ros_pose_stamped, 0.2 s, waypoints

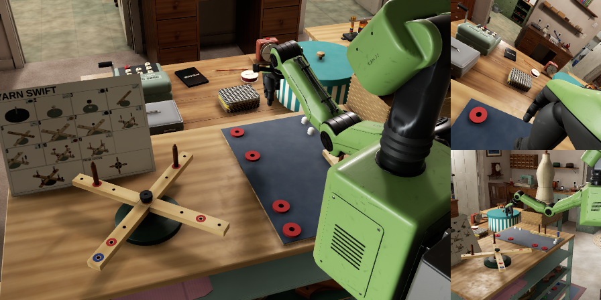R 713 -378 181, 1 1 -100, 85 -52 1, 17, tips 15 25 125, 15 69 126, 7 44 74, -10 40 66. Base. Camera -213 521 947, 63 -49 -60, -62 -79 1
pose: {position: {x: 0.7134, y: -0.3778, z: 0.1809}, orientation: {x: -0.872, y: -0.490, z: -0.008, w: 0.000}}
gripper: {position: 0.0169}
thumb: {thumb_x: 0.0148, thumb_y: 0.0247, thumb_z: 0.1245}
index: {index_x: 0.0148, index_y: 0.0693, index_z: 0.1259}
middle: {middle_x: 0.0067, middle_y: 0.0438, middle_z: 0.0740}
ring: {ring_x: -0.0100, ring_y: 0.0402, ring_z: 0.0656}
base: {forward: 0.0000, left: 0.0000, turn_left: 0.000}

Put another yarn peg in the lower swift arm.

pose: {position: {x: 0.7140, y: -0.3772, z: 0.1817}, orientation: {x: -0.871, y: -0.490, z: -0.009, w: 0.000}}
gripper: {position: 0.0167}
thumb: {thumb_x: 0.0149, thumb_y: 0.0246, thumb_z: 0.1245}
index: {index_x: 0.0147, index_y: 0.0695, index_z: 0.1259}
ring: {ring_x: -0.0100, ring_y: 0.0402, ring_z: 0.0657}
base: {forward: 0.0000, left: 0.0000, turn_left: -0.073}
